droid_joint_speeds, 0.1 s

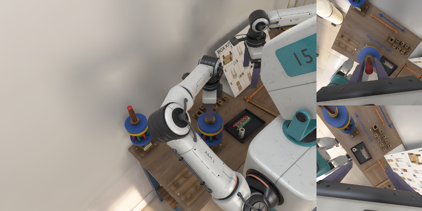R joints 143 43 -124 105 -53 88 -3, 411 -224 1048, 0 0 -100, 79 -61 0, 128. L joints 138 14 -117 99 -45 75 111, 391 36 1021, 0 0 -100, 69 -72 0, 38. Torso joints 297. Base. Camera -44 459 1806, 60 -28 -75, -59 -79 -17

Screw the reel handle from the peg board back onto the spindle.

[0.01, 0.00, 0.00, 0.01, 0.00, 0.00, 0.01, 0.00, 0.29, -0.14, -0.32, 0.03, 0.32, -0.22, 1.59, 1.00, 0.000, 0.000, 0.000, 0.00]
